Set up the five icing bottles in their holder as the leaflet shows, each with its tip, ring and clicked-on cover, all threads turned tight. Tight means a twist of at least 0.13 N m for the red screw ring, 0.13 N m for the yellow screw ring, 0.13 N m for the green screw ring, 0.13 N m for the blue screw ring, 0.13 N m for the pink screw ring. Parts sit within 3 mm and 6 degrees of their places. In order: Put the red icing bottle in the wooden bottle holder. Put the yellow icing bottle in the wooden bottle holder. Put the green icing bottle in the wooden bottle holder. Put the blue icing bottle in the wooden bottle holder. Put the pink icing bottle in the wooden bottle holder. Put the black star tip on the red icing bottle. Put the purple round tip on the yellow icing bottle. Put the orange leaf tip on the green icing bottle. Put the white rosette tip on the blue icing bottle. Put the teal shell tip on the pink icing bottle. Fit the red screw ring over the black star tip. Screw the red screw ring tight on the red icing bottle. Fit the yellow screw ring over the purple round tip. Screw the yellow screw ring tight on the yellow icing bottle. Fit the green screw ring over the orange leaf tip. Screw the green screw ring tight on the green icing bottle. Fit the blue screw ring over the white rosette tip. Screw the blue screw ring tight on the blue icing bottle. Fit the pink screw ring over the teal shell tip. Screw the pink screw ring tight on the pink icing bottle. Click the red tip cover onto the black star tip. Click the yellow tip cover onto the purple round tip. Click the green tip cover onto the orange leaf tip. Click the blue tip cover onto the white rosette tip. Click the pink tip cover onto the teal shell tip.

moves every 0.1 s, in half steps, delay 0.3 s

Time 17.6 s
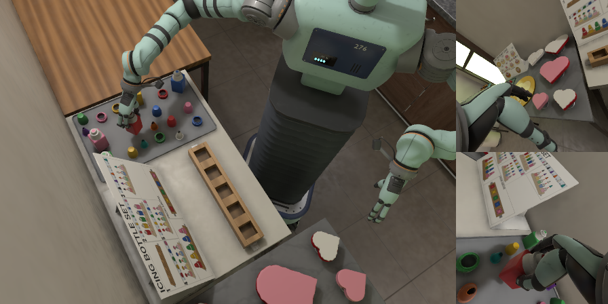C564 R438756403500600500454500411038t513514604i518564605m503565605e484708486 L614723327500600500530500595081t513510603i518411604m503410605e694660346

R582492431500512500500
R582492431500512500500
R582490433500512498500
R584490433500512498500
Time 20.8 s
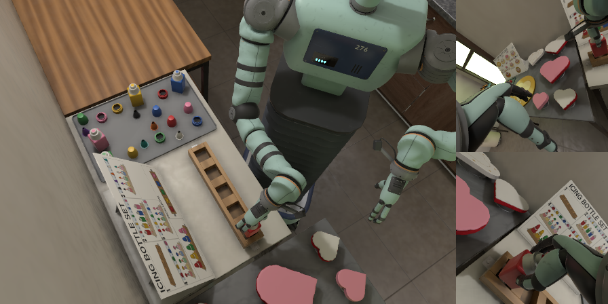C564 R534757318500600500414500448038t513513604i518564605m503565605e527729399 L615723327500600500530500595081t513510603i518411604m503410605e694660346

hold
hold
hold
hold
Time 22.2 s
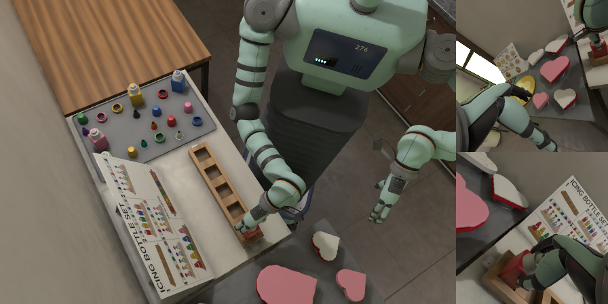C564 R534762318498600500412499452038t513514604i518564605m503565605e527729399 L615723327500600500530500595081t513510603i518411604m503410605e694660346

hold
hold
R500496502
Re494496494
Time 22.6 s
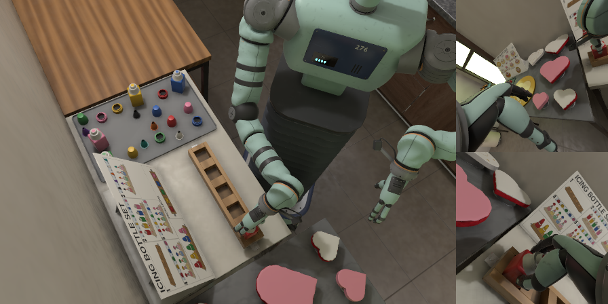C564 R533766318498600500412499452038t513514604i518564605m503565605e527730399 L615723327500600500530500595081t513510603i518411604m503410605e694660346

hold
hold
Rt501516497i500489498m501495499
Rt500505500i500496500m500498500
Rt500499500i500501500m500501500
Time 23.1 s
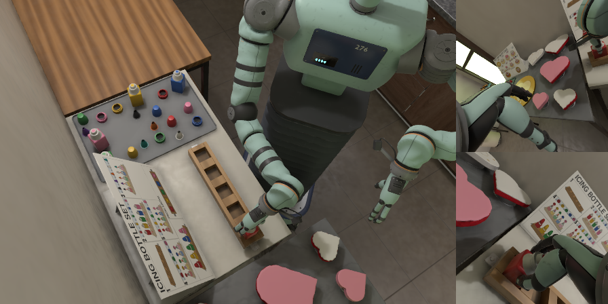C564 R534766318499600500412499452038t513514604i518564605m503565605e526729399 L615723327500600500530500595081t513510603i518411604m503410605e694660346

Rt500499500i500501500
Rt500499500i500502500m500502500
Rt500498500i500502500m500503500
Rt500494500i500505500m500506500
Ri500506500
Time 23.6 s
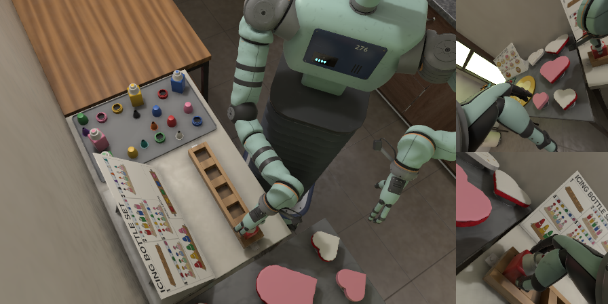C564 R534766318499600500412499452043t513511604i518566605m503567605e526729399 L615723327500600500530500595081t513510603i518411604m503410605e694660346

Ri500504500
Rt500499500
R498494502
R498468502
R498440504
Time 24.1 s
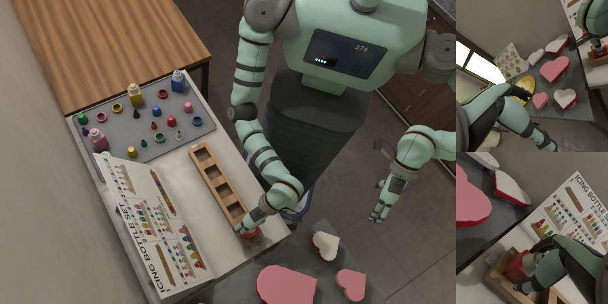C564 R534766318499600500412499452054t513506604i518572605m503572605e526729399 L615723327500600500530500595081t513510603i518411604m503410605e694660346

R495430510
R487434517500502500500
R470456538e495512520
R451478559500502500500e479524543
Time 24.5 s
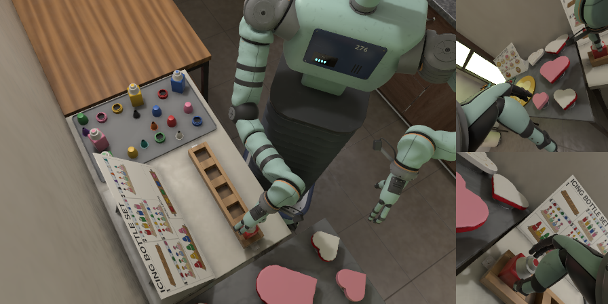C564 R533759318499600500413499451054t513506604i518572605m503573605e527729399 L615723327500600500530500595081t513510603i518411604m503410605e694660346

R438492574500504500500e474532560
R431498582e470532568
R429500584502504502500e468528570
R429500584502504500500e468522572
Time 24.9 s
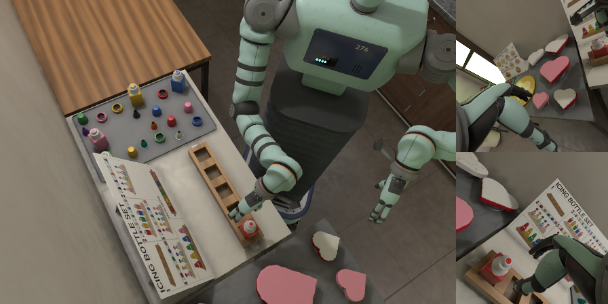C564 R528749326499600499412499452054t513506604i518572605m503573605e527733404 L615723327500600500530500595081t513510603i518411604m503410605e694660346

R429500584502504500500e466516574
R429500584e465510576
R429500584502504500500e463506578
R429500584e461500581
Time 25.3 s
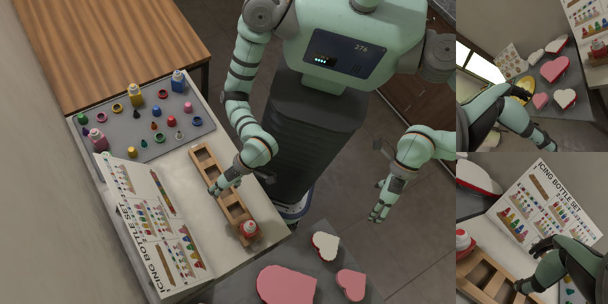C564 R512749344500600499411499455054t513506604i518572605m503573605e520739420 L615723327500600500530500595081t513510603i518411604m503410605e694660346

R431498584500504500500e459494585
R431498584500504502500e459486587
R431498584502504502500e459478589
R431498584502504500500e461470590
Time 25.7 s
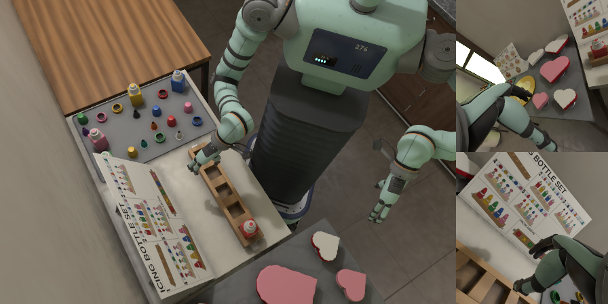C564 R497749362500600499410500457054t513506604i518572605m503573605e511740438 L615723327500600500530500595081t513510603i518411604m503410605e694660346

R431498584500504500500e464462594
R433498582500504500500e468454596
R433498582
R431498584500504500500
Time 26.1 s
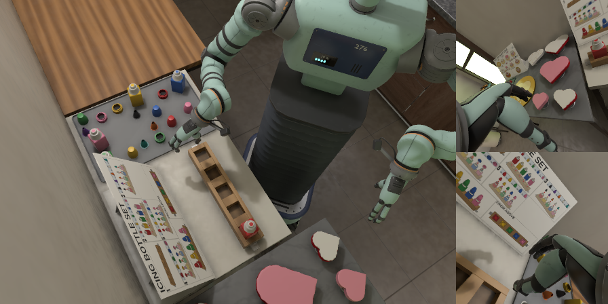C564 R481749381500600500409500459054t513506604i518572605m503573605e502736459 L614723327500600500530500595081t513510603i518411604m503410605e694660346

R431498584
R433498582502504502500
R433498582502504502500
R433498584500504500500
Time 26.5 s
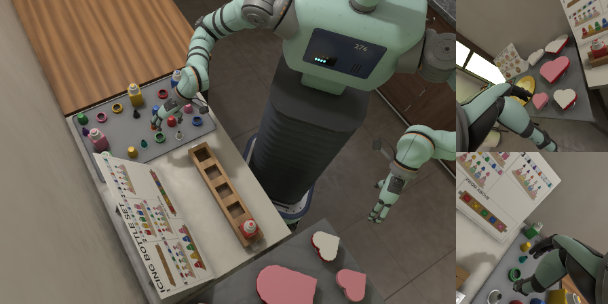C564 R466749399501600499408500462054t513506604i518572605m503573605e497724480 L614723327500600500530500595081t513510603i518411604m503410605e694660346

R433496584
R433498582500504502500
R435498580500504502500
R438500574500504502500
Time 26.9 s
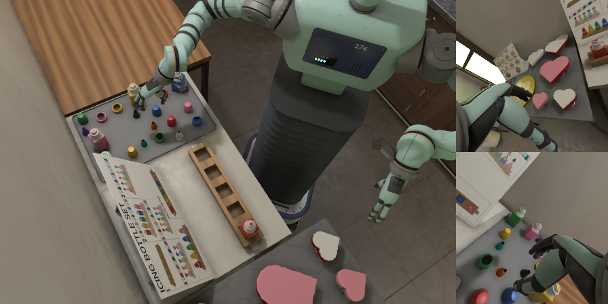C564 R451750417501600500407501464054t513506604i518572605m503573605e498713496 L614723327500600500530500595081t513510603i518411604m503410605e694660346

R453508557
R470514540
R487508519
hold
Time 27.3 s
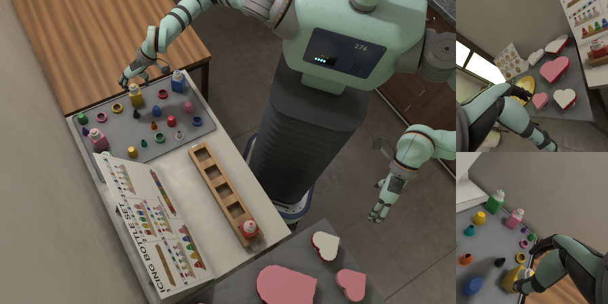C564 R436750435501600500406500466054t513506604i518572605m503573605e501705504 L614723327500600500530500595081t513510603i518411604m503410605e694660346

R502498500
hold
hold
hold
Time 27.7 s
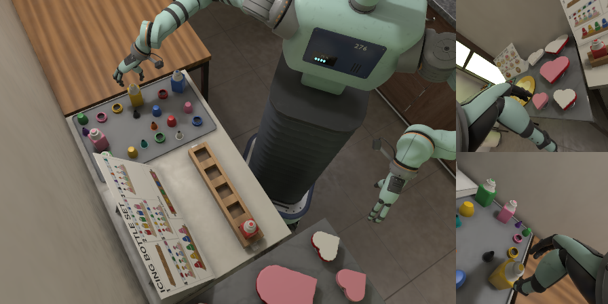C564 R432752440500600500406500466054t513506604i518572605m503573605e502704505 L614723327500600500530500595081t513510603i518411604m503410605e694660346

R502496498
hold
R502498498
hold
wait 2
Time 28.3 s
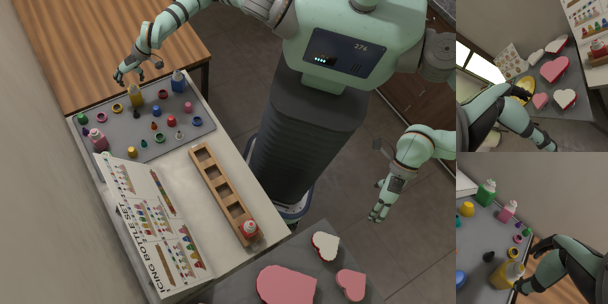C564 R432752440500600500406500466054t513506604i518572605m503573605e502704505 L614723327500600500530500595081t513510603i518411604m503410605e694660346

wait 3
R502514500
R500532500
R500538502
R502540502500498500500
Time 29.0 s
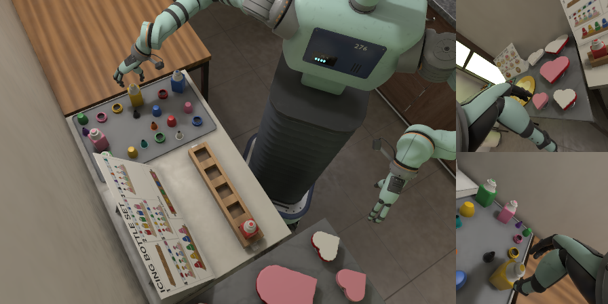C564 R432753440500600500406500466054t513506604i518572605m503573605e502704505 L614723327500600500530500595081t513510603i518411604m503410605e694660346

R500540500
R500536500
R502524502
R502512500
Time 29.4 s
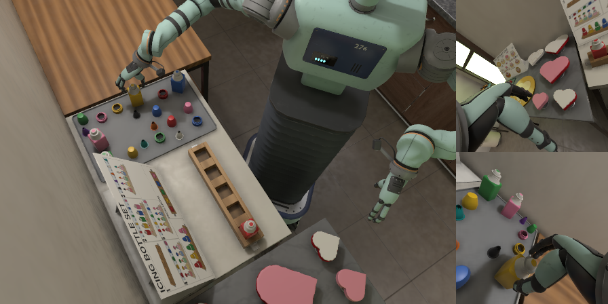C564 R432762440500600500406500466054t513506604i518572605m503573605e503708503 L614723327500600500530500595081t513510603i518411604m503410605e694660346

hold
hold
R502498502
hold
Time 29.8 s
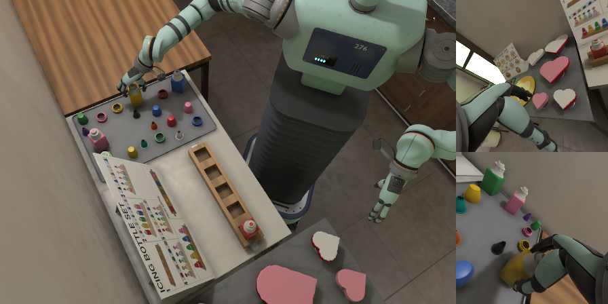C564 R432767440500600500406500465054t513506604i518572605m503573605e504711501 L614723327500600500530500595081t513510603i518411604m503410605e694660346

Rt500503500i500498500m500497500
Rt500509500i500492500m500492500
Rt500512500i500488500m500488500
Rt500502500i500499500m500499500
Rt501506499i500498499m500500499
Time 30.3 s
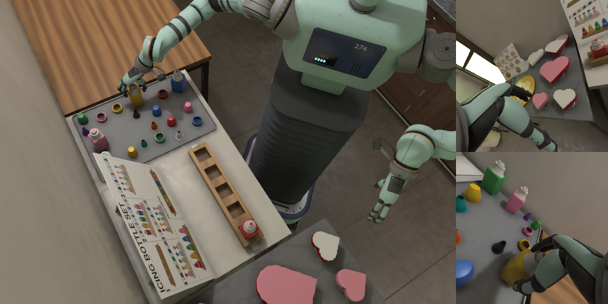C564 R432768440500600500406500466053t513506604i518572605m503572605e505712501 L614723327500600500530500595081t513510603i518411604m503410605e694660346

Rt501515498i500493499m500498499
R500492500t501519496i499489498m500495498
R500468500t501517497m500494499
R504444498t501519496i499485497m500490498
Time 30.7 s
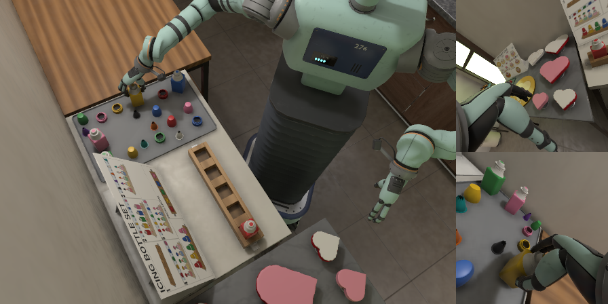C564 R432768440500600500406500466041t513513604i518566605m503567605e505712501 L614723327500600500530500595081t513510603i518411604m503410605e694660346

R513440485t501519496
R526448470
R545466451500498500500i500486498m501492499
R558482434500496500500
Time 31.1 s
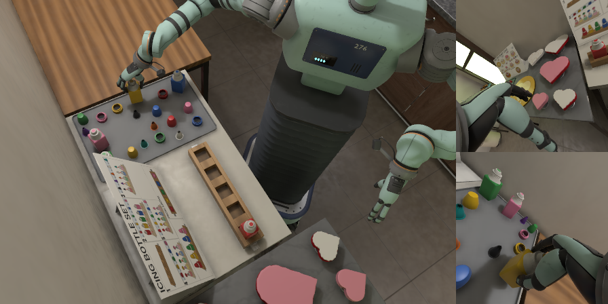C564 R433760439500600500406500466038t513514604i517566605m503566605e504709503 L614723327500600500530500595081t513510603i518411604m503410605e694660346

R566490426500496500500
R570492424500496500500
R570494424500496498500
R570494424500496498500
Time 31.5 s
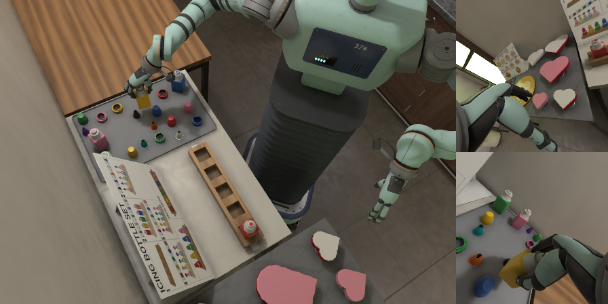C564 R443754427500600500407500464038t513514604i517565605m503566606e503710501 L614723327500600500530500595081t513510603i518411604m503410605e694660346

R568494424500496500500
R568494424500494500500
R570494424500494498500
R570494424500496498500e507546423
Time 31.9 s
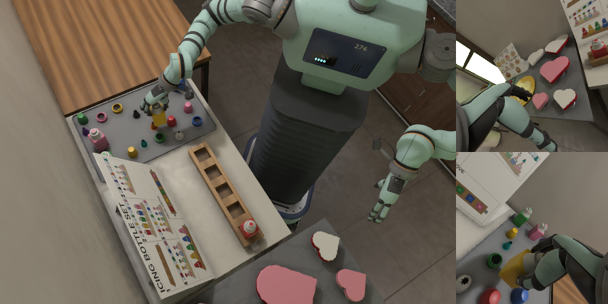C564 R458754410500600500408500462038t513514604i518565605m504566606e502719491 L614723327500600500530500595081t513510603i518411604m503410605e694660346

R570494424500496498500e513544419
R568492426500496500500e521542417
R570494426500496500500
R570494426498496498500
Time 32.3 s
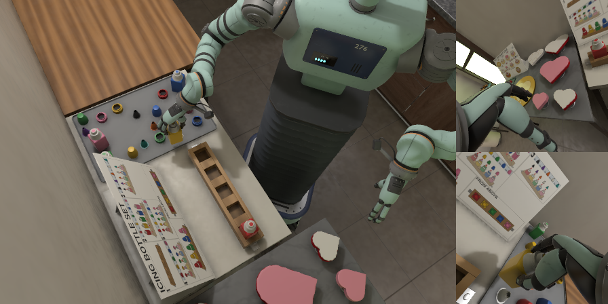C564 R473753393500600500409500458038t513514604i518565605m504566606e503730476 L614723327500600500530500595081t513510603i518411604m503410605e694660346

R570492424498494498500
R568494426e533518416
R568494428500496500500e533512418
R568494426500496500500e535506420
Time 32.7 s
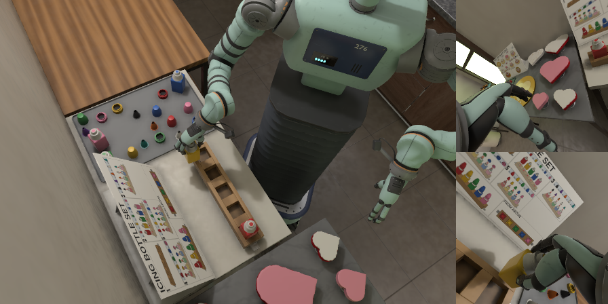C564 R489753375500600500410500456038t513514604i518565605m504566606e509739456 L614723327500600500530500595081t513510603i518411604m503410605e694660346

R568494426498496498500
R568492426498494498500
R568494426
R566494428498496500500e530486428
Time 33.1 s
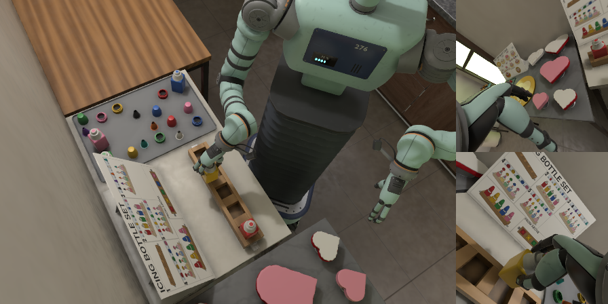C564 R504752358500600501412500453038t513514604i518565605m504566606e517742438 L614723327500600500530500595081t513510603i518411604m503410605e694660346

R560498436498496500500e520484439
R549506447e515486453
R530518468498498498500e502490474
R513526487
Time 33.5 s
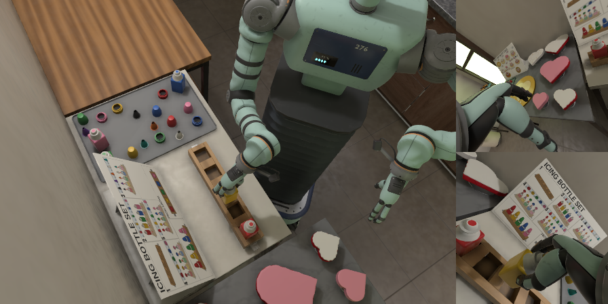C564 R519752341500600500413500450038t513514604i518565605m504566606e525740421 L615723327500600500530500595081t513510603i518411604m503410605e694660346

R502518498
hold
hold
hold
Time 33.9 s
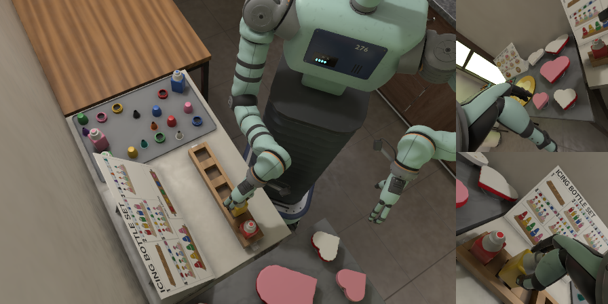C564 R525756334500600500414500449038t513514604i518565605m504566606e527738415 L615723327500600500530500595081t513510603i518411604m503410605e694660346

hold
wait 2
R496496504
hold
hold
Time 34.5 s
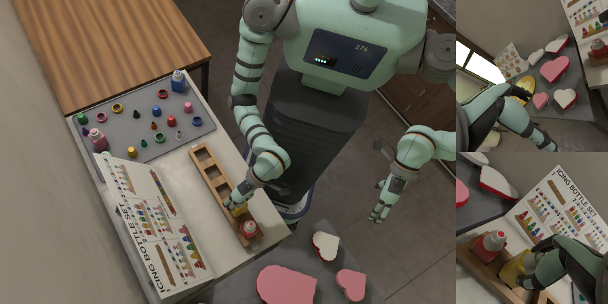C564 R525757334500600500414500449038t513514604i518565605m504566606e526738415 L615723327500600500530500595081t513510603i518411604m503410605e694660346

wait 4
R496502502500498500500
R494510502
R496520502
R498526502
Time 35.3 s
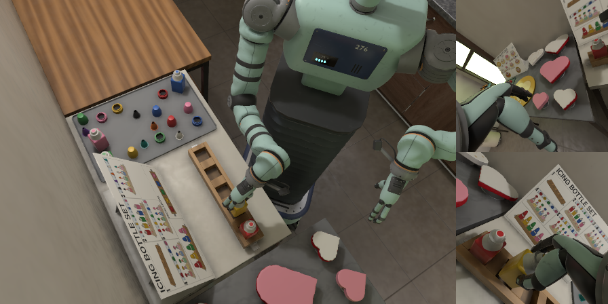C564 R524757335500600500414500449038t513514604i518565605m504566606e526738415 L615723327500600500530500595081t513510603i518411604m503410605e694660346

R498526504
R498522504
R500516502500500500500
R500510502
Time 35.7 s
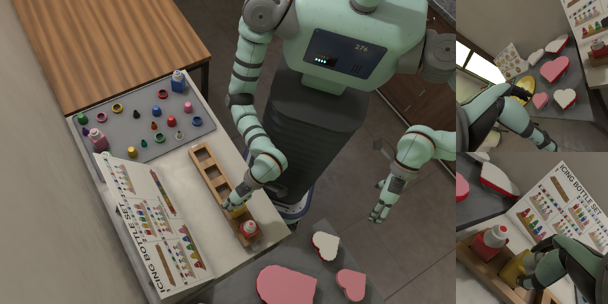C564 R524761335500600500414500449038t513514604i518565605m504566606e524738416 L615723327500600500530500595081t513510603i518411604m503410605e694660346

R500504502
hold
hold
Rt500510498i500493499m500496499
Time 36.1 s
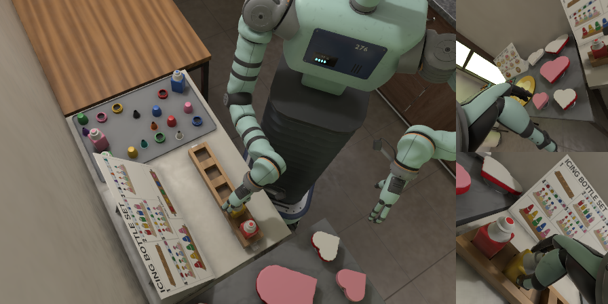C564 R524766335500600500414500449038t513514604i518565605m504566606e523738417 L615723327500600500530500595081t513510603i518411604m503410605e694660346

Rt500501500i500500501m500499500
Rt500499500i500501500m500501500
Rt500499500i500502500m500502500
Rt500499500i500502499m500503500
Rt500498500i500503500m500503500
Rt500493500i500506500m500505500
Rt500494500i500504500
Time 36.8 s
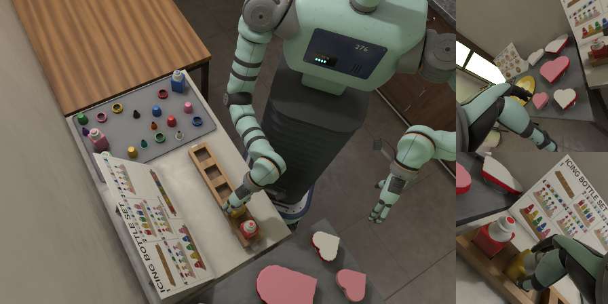C564 R524766335500600500414500449043t513512604i518567606m503567606e523738417 L615723327500600500530500595081t513510603i518411604m503410605e694660346

Rt500496500
Rt500499500
R498482502e496498494
R498454502e505496490
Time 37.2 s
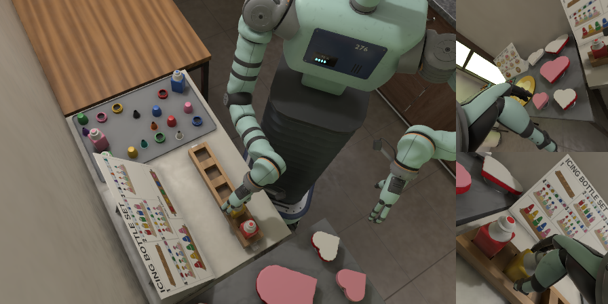C564 R524766335500600500414500449053t512506605i518572605m503572606e523738417 L615723327500600500530500595081t513510603i518411604m503410605e694660346

R498434506e519498487
R495428510
R481442523
R467464544
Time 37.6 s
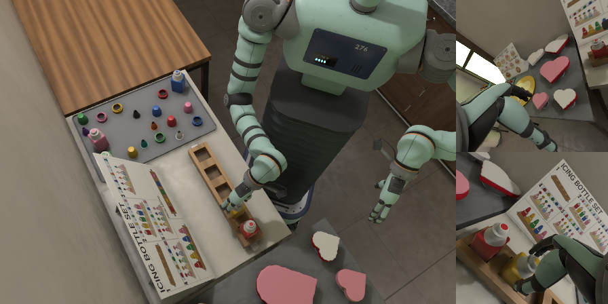C564 R524760335500600500414500448054t512506605i518572605m503573606e523738416 L615723327500600500530500595081t513510603i518411604m503410605e694660346

R450484563
R434494574e466514562
R424498575e454508567
R420500571502502500500e452504567
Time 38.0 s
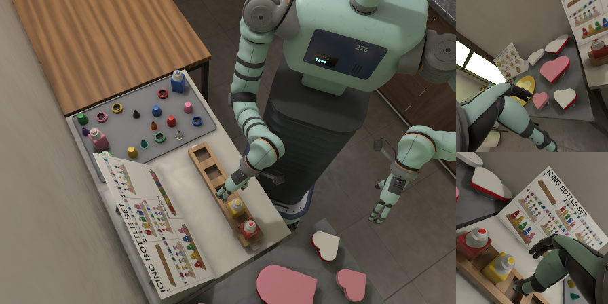C564 R519750342500600500414500448054t512506605i518572605m503573606e527739418 L615723327500600500530500595081t513510603i518411604m503410605e694660346

R416500565e450498563
R411500559e446492561
R409498554500502502500e443484560
R407498548e441478556
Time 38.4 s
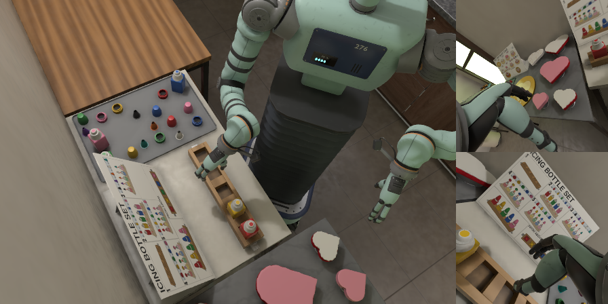C564 R502750357501600500414500449054t512506605i518572605m503573606e517741433 L614723327500600500530500595081t513510603i518411604m503410605e694660346

R402498542e439474550
R400498534500502500500e440470542
R399498526e446466533
R397498522e450464527
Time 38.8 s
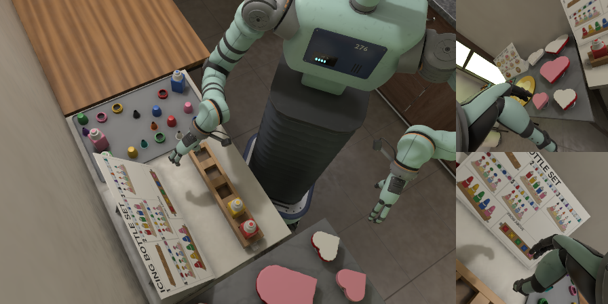C564 R481750369500600500414500450054t512506605i518572605m503573606e505738447 L614723327500600500530500595081t513510603i518411604m503410605e694660346

R397496516500502502500e451464517
R396498510
R396498504
R398498498
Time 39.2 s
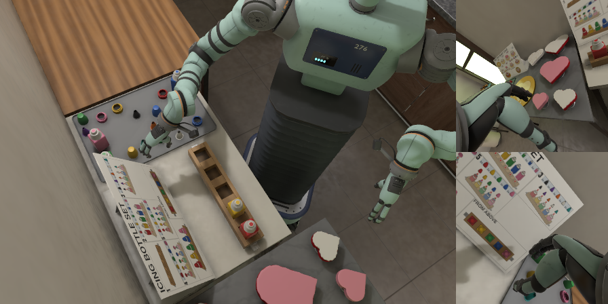C564 R458750374501600500413501450054t512506605i518572605m503573606e493731455 L614723327500600500530500595081t513510603i518411604m503410605e694660346

R399498494
R403496492500502502500
R419502491
R443512493
